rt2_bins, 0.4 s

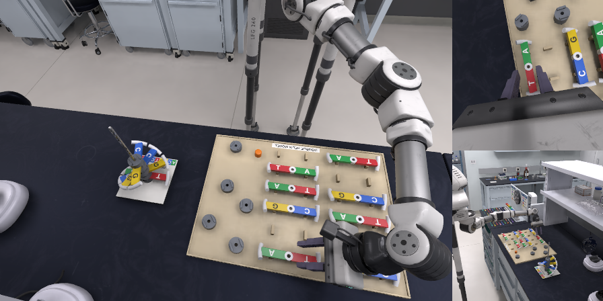R 899 43 81, -1 -58 -81, -100 2 0, 34. Base. Camera 1009 -79 668, -52 -14 -84, -17 98 -6

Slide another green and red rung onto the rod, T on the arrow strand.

0 128 129 122 128 128 128 176 128 128 128
